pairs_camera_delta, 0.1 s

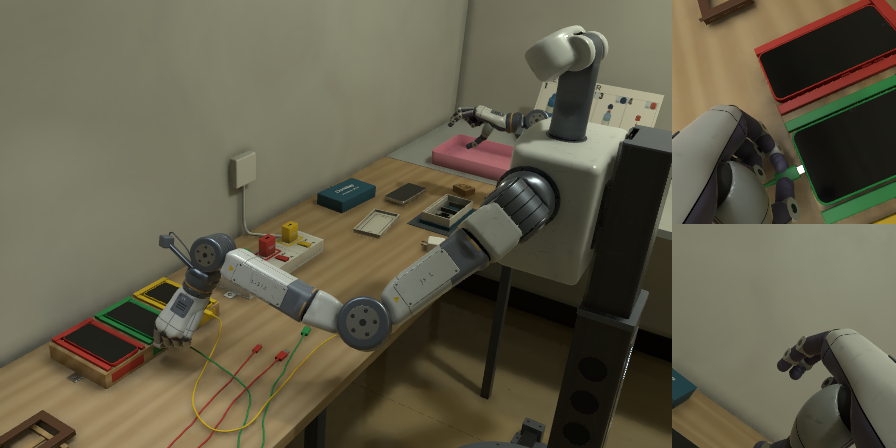R 372 -267 2123, -69 48 54, -61 -79 -8, 69, tips 15 5 124, 23 88 126, 6 89 125, -10 40 66, -22 40 59. L -330 234 1452, -15 64 75, 52 -60 61, 0, tips 17 -36 107, 19 -55 109, 7 -45 63, -10 -43 56, -22 -42 51. Base. Camera 894, 5 -90 -44

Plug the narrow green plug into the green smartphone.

R: position x=-1 y=+0 z=+1 rotation rx=+0.0 ry=+0.0 rz=-0.1 grip=-1 thumb thumb_x=-1 thumb_y=+1 thumb_z=+0 middle middle_x=+0 middle_y=+1 middle_z=+0 ring ring_x=+0 ring_y=+0 ring_z=+0 little little_x=+0 little_y=+0 little_z=+0 | L: position x=-4 y=-2 z=+2 rotation rx=+0.5 ry=-0.1 rz=-0.2 grip=+1 thumb thumb_x=+6 thumb_y=-28 thumb_z=-23 index index_x=+6 index_y=+23 index_z=-17 middle middle_x=+0 middle_y=+0 middle_z=+0 ring ring_x=+0 ring_y=+0 ring_z=+0 little little_x=+1 little_y=+0 little_z=+1 | base forward=+0 left=+0 turn_left=+0.0
